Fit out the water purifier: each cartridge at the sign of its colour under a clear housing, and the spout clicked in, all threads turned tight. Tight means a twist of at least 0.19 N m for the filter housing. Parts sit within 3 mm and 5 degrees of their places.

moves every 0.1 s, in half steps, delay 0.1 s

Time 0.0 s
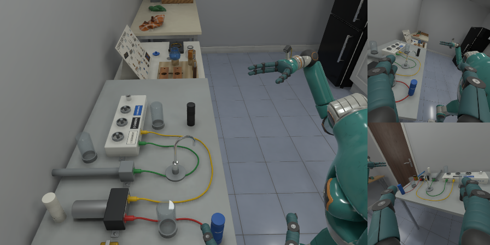C539 R576616468413508452453516587126t500425646i512574647m488574647e655669457 L527604307499507600597475503126t500575645i512426647m488426647e570659235

hold
R500492500e510490500 L500492500
R503478500500500503500e526468500 L503474500500500503500e505472496
R504460499e533448499 L506456501e509452495
R504448499500500503500e529440504 L504444499500500503500e512440498
R503444500e525438508 L504440499e510436500
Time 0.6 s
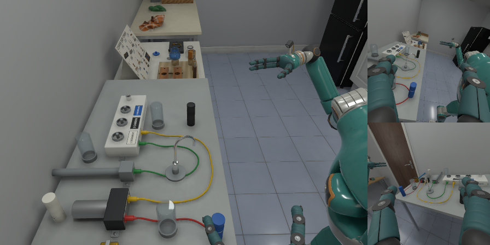C539 R576606468413506451453515587126t500425646i512574647m488574647e661659457 L528593307498507600597478503126t500575645i512426647m488426647e571650235

R501452502e521446506 L503450500e514442501
R500460500e518452506 L500460500e518448503
R497470500e517456504 L496474501e522454505
R494484499500500497500e515464503 L492494499499500496500e528464508
R494500499501500494500e511480501 L492508499e519484505
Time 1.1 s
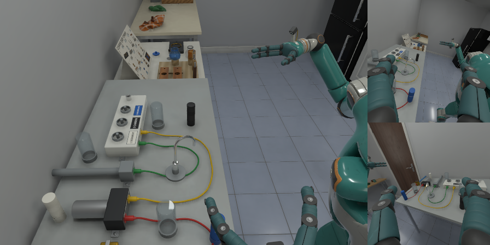C539 R576597468413506451453516587126t500425646i512574647m488574647e666646459 L527585307499507600597476503126t500575645i512426647m488426647e576636236

R496506501e506494501 L494510499500500497500
R498504501 L496508501
hold
hold
B500499500
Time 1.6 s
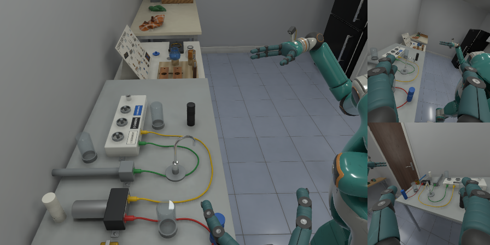C539 R575598469413508451453516587126t500425646i512574647m488574647e666645459 L526587307499507600597475503126t500575645i512426647m488426647e577636236

B501495501
B503489502
B506482502
B507476503
B508471503
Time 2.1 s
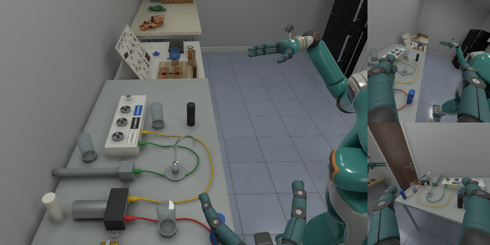C539 R573598475413508451452516586126t500425646i512574647m488574647e663645467 L525586314498507600597475503126t500575645i512426647m488426647e576636243

B509468504
B510467504
B510467505
B509468504
B509470504
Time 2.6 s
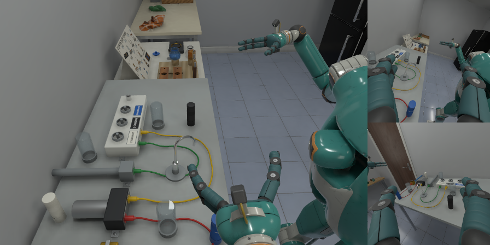C539 R565598492414508449451516586126t500425646i512574647m488574647e656645485 L520586330497507600597475505126t500575645i512426647m488426647e573636260

B508474503
B506479503
B504485502
B502491501
hold
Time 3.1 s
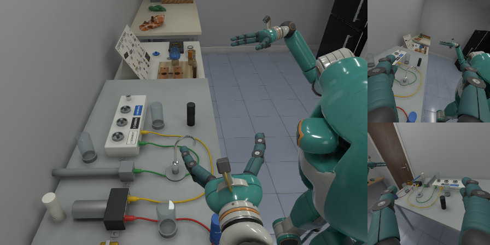C539 R561598502415508449450516585126t500425646i512574647m488574647e652645496 L517586340496507600597475506126t500575645i512426647m488426647e570636270

hold
hold
hold
hold
R492506484504498499500t500502500i500498500m500498500
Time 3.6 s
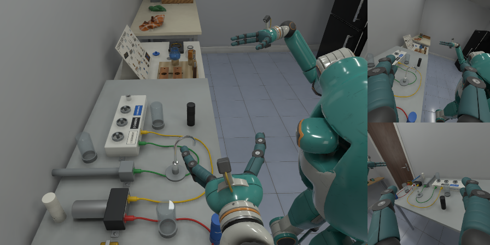C539 R561598502415508449450516585126t500425646i512574647m488574647e652645496 L517586339496507600597475506126t500575645i512426647m488426647e570636270

R480510460509494495500t500511500i500489500m500489500
R465516436515488493500t500512500i500488500m500488500
R454522419521486491500t500511499i500489499m500489499
R449524407522482489500t500508499i500490499m500490499
R448524403522480489500t500506500i500489500m500489500
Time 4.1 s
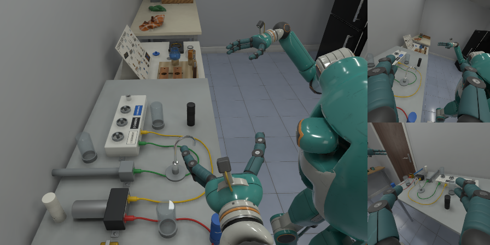C539 R551603484422522442442508581102t500439645i512559647m488559647e648642500 L517586339496507600597475506126t500575645i512426647m488426647e570636270

R447526401522480492500t500506500i500488500m500488500
R447528401521478493500t500506500i500487500m500487500
R447528401519476492500t500507500i500488500m500488500
R447528401518476490500t500508500i500489500m500489500
R450530399516474492500t500508500i500495500m500495500
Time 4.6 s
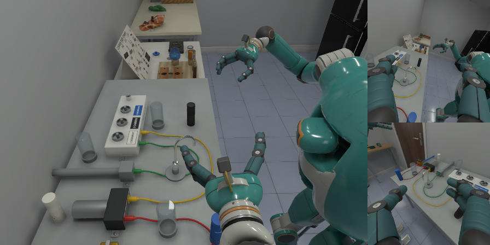C539 R537612456438540432426499567076t500449646i512541647m488541647e632633511 L517586339496507600597475506126t500575645i512426647m488426647e570636270

R454532398515472496500t500509500i500495500m500495500
R457536398513472494500t500509500
R463538398512472495500t500501500i500496500m500496500e393464506
R469540396510472497500t500518498i500484498m500484498e393480493
R473542395509470495500t500502500i500499500m500499500e387498477
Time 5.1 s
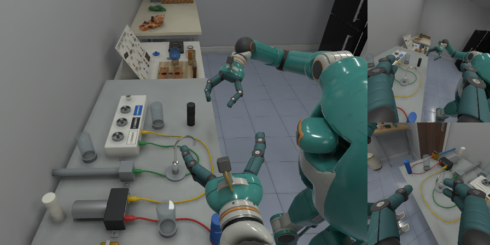C539 R527623428460552425411496545058t500459646i512534646m488534646e604622514 L517586339496507600597475506126t500575645i512426647m488426647e570636270

R477544394506470495500t500520496i500489498m500489498e389516460
R480546394505470496500t500496501i500508501m500508501e396532446
R484548393503468497500
R487550394503468497500
R489550395500470497500t500496500
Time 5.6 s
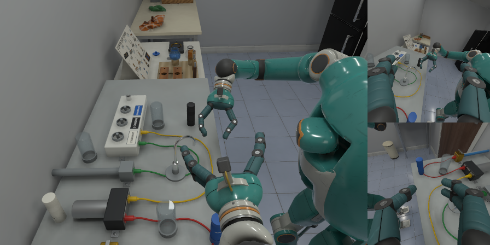C539 R522636399485557419401498517055t500463646i512536647m488536647e576630499 L517586339496507600597475506126t500575645i512426647m488426647e570636270

R489550395499470498500
R489550395496470498500
R490550397494472499500
R490546407494474499500
R492538421494478499500
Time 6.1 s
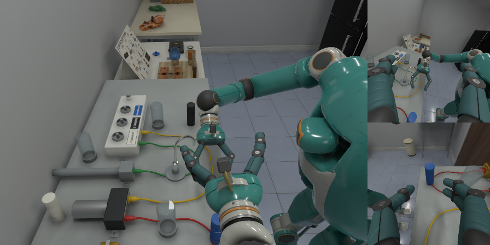C539 R520650371510553416401500489057t500462645i512537647m488537647e560640475 L517586339496507600597475506126t500575645i512426647m488426647e570636270

R493528441494484499500
R497520461497490500500
R499512480
R498504491498498501500
hold
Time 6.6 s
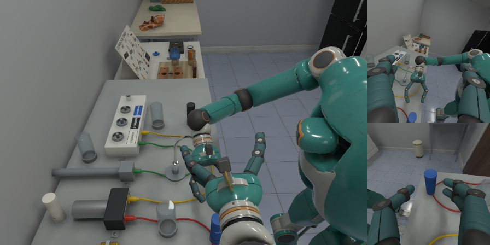C539 R519654361518551416402500479057t500462645i512537647m488537647e557642465 L517586339496507600597475506126t500575645i512426647m488426647e570636270

hold
hold
R500510487
R500520472t500501500i500499500m500499500
R502526459t500508499i500494499m500494499
R503528456t500503500i500497500m500497500
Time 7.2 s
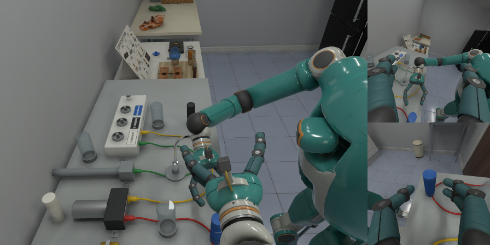C539 R519657357518550415402500479057t500463645i512537647m488537647e556643460 L517586339496507600597475506126t500575645i512426647m488426647e570636270

R505526459t500505500i500495500m500495500
R506520466t500504500i500495500m500495500
R504514476
R504510483t500504500i500495500m500495500
R504508489t500504500i500495500m500495500
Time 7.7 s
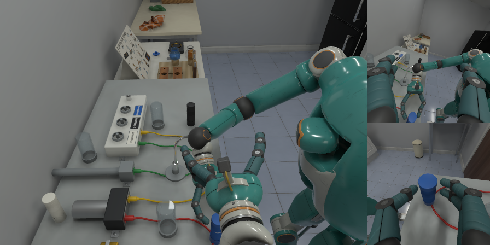C539 R520663348518550415402500479042t500470645i512529646m488529646e556645454 L517586339496507600597475506126t500575645i512426647m488426647e570636270

R502506490t500504500i500495500m500495500
Rt500504500i500495500m500495500
Rt500504500i500495500m500495500
Rt500499500i500501500m500495500
Rt500512497i500492498m500492498
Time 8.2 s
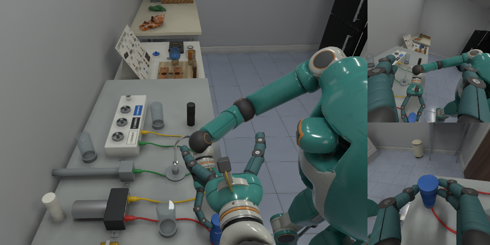C539 R520664347518550415402500479034t500473646i512524647m488524647e556646453 L517586339496507600597475506126t500575645i512426647m488426647e570636270

Rt500524491i500482494m500483494
Rt500534484i500474490m500476490
R498496501
R495480507502502499500t500533484i500474489m500474489
R487460516506506498500t500532485
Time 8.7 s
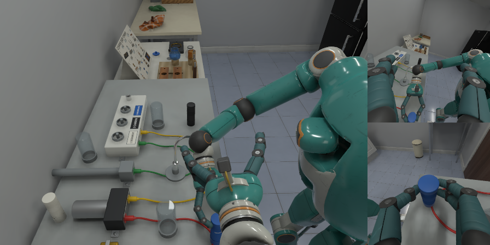C539 R520663347518551416402500480029t500476645i512523646m488523646e555645454 L517586339496507600597475506126t500575645i512426647m488426647e570636270

R465446537513514494500
R443442560521522493500
R432444575525528492500
R427450581525532492500
R424452581523534494500
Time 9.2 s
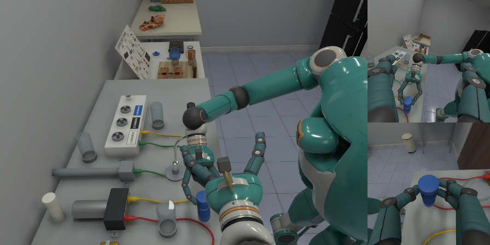C539 R507649362505564423400507499029t500476645i512523646m488522646e548631463 L517586339496507600597475506126t500575645i512426647m488426647e570636270

R424452581522534495500
R423450582520536496500
R423452582519538498500
R425452582517538499500
R425452582516540500500
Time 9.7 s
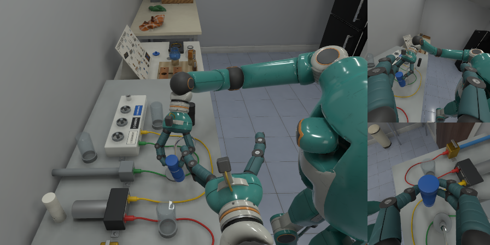C539 R485636385484577438406508534029t500476645i512523646m488522646e544615470 L517586339496507600597475506126t500575645i512426647m488426647e570636270

R425458585514542501500e494446521
R428464588513542503500
R432472593509542505500
R434480596508542509500
R436492602506542511500
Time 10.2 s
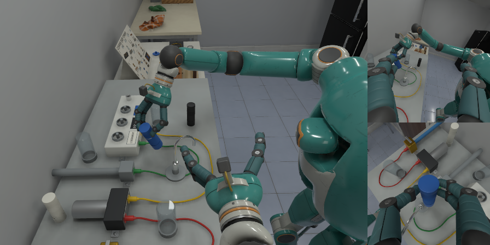C539 R465626410462582458427501568029t500476645i512523646m488522646e544604476 L517586339496507600597475506126t500575645i512426647m488426647e570636270

R442500605505542512500
R447510606503542513500
R450516606501542514500e521504532
R451520608498540517500e523508531
R454524608497538518500e523516528
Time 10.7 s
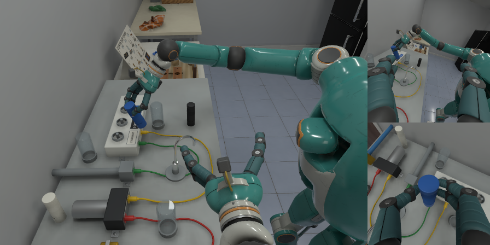C539 R450628440440578481460492591029t500476645i512523646m488522646e549605484 L517586339496507600597475506126t500575645i512426647m488426647e570636270

R454526608495536519500e522522523
R456528609494536521500e518524519
R456524609491534523500e516524513
R456524607492532525500e512524505
R458524597492530525500e506524498
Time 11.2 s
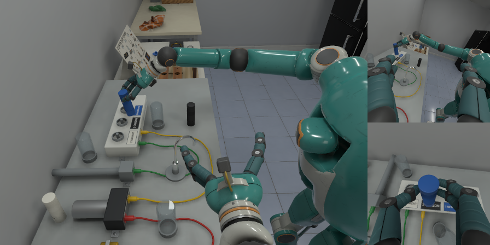C539 R437635471423563500494493600029t500476645i512523646m488522646e554610488 L517586339496507600597475506126t500575645i512426647m488426647e570636270

R464524585492526522500e499522493
R473516564493518516500
R482510541495512512500
R489504522
R496502508
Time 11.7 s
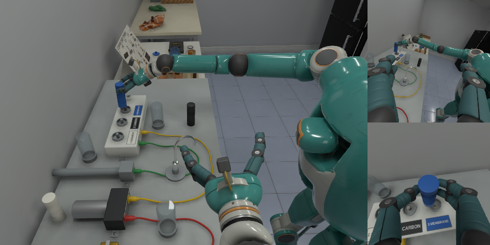C539 R429639489415551511513500599029t500476645i512523646m488522646e553614486 L517586339496507600597475506126t500575645i512426647m488426647e570636270

R498500501500502500500
hold
hold
hold
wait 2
R500498497
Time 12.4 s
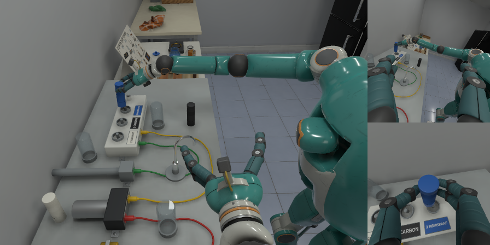C539 R429639490415551512514500599029t500476645i512523646m488522646e553614485 L517586339496507600597475506126t500575645i512426647m488426647e570636270

hold
hold
hold
R504504507502500499500
R507508512503500495500
R507510512505500493500
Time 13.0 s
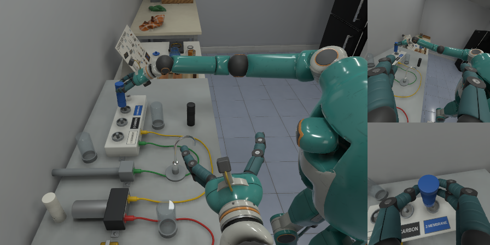C539 R430640491416552513514499599029t500476645i512523646m488522646e553614486 L517586339496507600597475506126t500575645i512426647m488426647e570636270

R505508509
R502514506500500497500
R501522502
R500526500
R500530500
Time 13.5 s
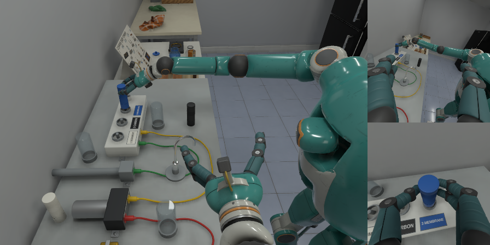C539 R430645492417554513514497599029t500476645i512523646m488523646e553615485 L517586339496507600597475506126t500575645i512426647m488426647e570636270

R500530497
R500528497
R502534499
R502536499
R502534499
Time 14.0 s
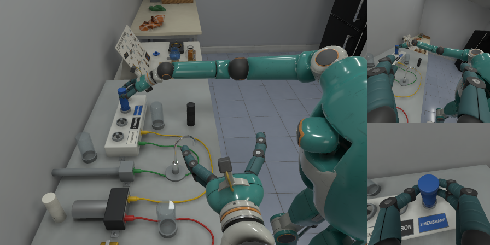C539 R430649492416553513514497599029t500476645i512523646m488523646e553618484 L518586339496507600597475506126t500575645i512426647m488426647e571636270

R502526499
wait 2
R502518499t500517494i500486496m500486495
R502512499t500499500i500499500m500499500
R502506499500500497500t500498500i500501500m500501500
R502500499t500497500i500502500m500502500
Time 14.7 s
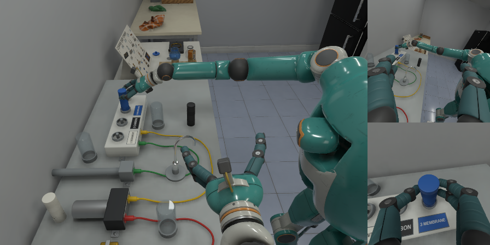C539 R430650492417553514514497599032t500475645i512524647m488524646e554618484 L518587339496507600597475506126t500575645i512426647m488426647e570636270

Rt500497500i500503500m500503500
R504490499t500492500i500508500m500509500
R520486496t500491501i500509500m500510500
R541480497t500496501i500504500m500504500e535496546
R568474504499498498500t500494501i500506500m500506500
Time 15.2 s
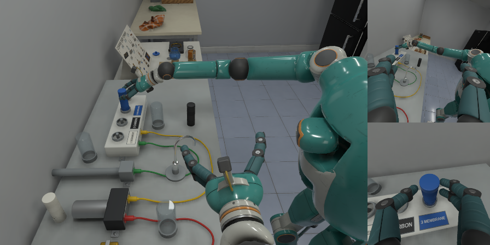C539 R433648491417554514514497599049t500467645i512532647m488533646e558618490 L517586339496507600597475506126t500575645i512426647m488426647e570636270

R594476510499496498500t500496500
R610486520497492500500
R615496529497490500500e610476583
R616502531497490500500e614460575
R617506525498490501500e613450562
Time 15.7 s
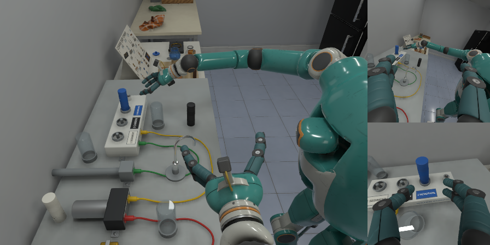C539 R460643496416554509509497600057t500462645i512537647m488537646e585613511 L517586339496507600597475506126t500575645i512426647m488426647e570636270

R618508514498490501500e610442549
R616512505497490500500e603430537
R604516494497492500500e584432524
R591514487498492501500e574452514
R584516480497492500500e572490508
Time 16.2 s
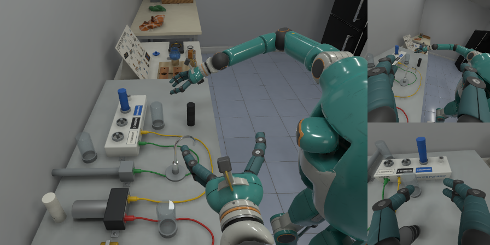C539 R491646497415553501500499600058t500462645i512537647m488537646e611597520 L518586339496507600597475506126t500575645i512426647m488426647e570636270

R594518472498492501500e592530504
R604524469498492501500e602546498
R600522467500492503500e599536491 Le502500499
R587522467500492503500
R564516473
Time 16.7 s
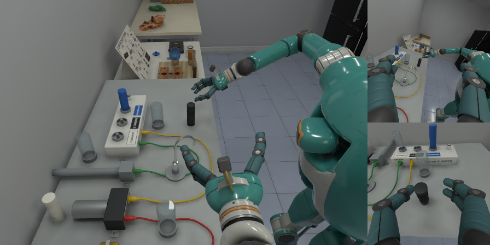C539 R516651488414551494493500600058t500462645i512537647m488537646e636605519 L518586339496507600597475506126t500575645i512426647m488426647e570636270

R543510483500496500500
R521508491
R507504496
R502502499
hold
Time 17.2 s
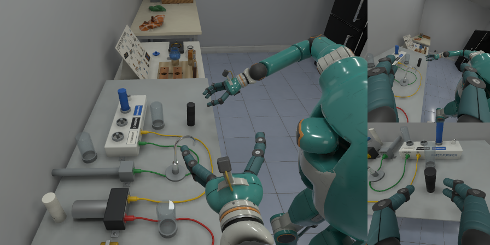C539 R524653484415551492490500600058t500462645i512537647m488537646e642607517 L517586339496507600597475506126t500575645i512426647m488426647e570636270

hold
R497502500
R483510501
R464520501
R452528501t500508499i500494499m500494499
R446532501t500503500i500497500m500497500
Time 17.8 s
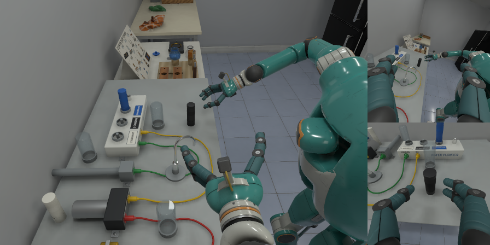C539 R518657485414551492490500600056t500463645i512536647m488536646e635611518 L517586339496507600597475506126t500575645i512426647m488426647e570636270

R449530498t500505500i500495500m500495500e450524502
R458526496t500504500i500495500m500496500
R471518496m500496500
R480512498t500505500i500495500m500496500
R489508499t500504500i500495500m500496500
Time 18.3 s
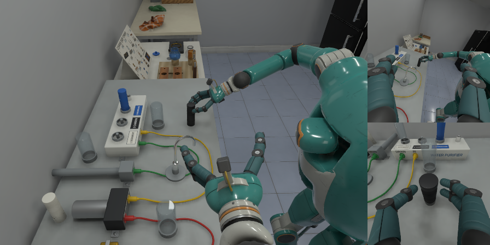C539 R507663484414551492490500600042t500470645i512529646m488530646e625618517 L517586339496507600597475506126t500575645i512426647m488426647e570636270

R493506501t500504500m500496500
Rt500504500i500495500m500496500
R499500498t500504500i500496500m500496500
Rt500499500i500501500m500496500
R500500500i500501500m500496500
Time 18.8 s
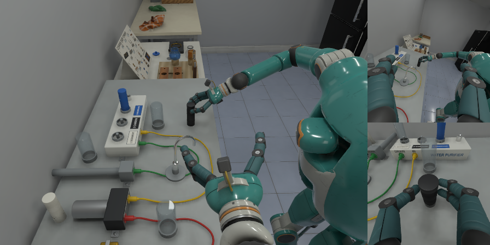C539 R506664484415551492490500600034t500474645i512526647m488525646e624618517 L517586339496507600597475506126t500575645i512426647m488426647e570636270

Rt500508498i500494498m500496499
Rt500522492i500483495m500487496
R500496500t500533485i500475491m500479492
R496478498t500533484i500474490m500476490
R488454492500502500500t500531485i500473490m500475490
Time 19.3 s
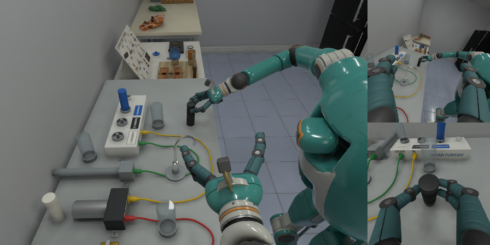C539 R506660484414551492491500600030t500477644i512525646m488523646e623617518 L517586339496507600597475506126t500575645i512426647m488426647e570636270

R469432479499506498500e458466509
R449414467499508498500
R436408457500510497500
R429410452500512497500
R424410452500512500500
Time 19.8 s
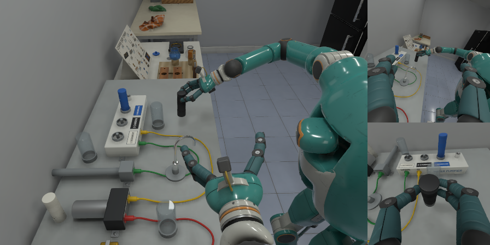C539 R492640475415553499499500600030t500477644i512524646m488523646e604611517 L517586339496507600597475506126t500575645i512426647m488426647e570636270

R421414454500512500500
R409426459500514500500e375510450
R394442463501516502500e374512436
R383470472501516502500e383516425
R379496483501516502500e399516422
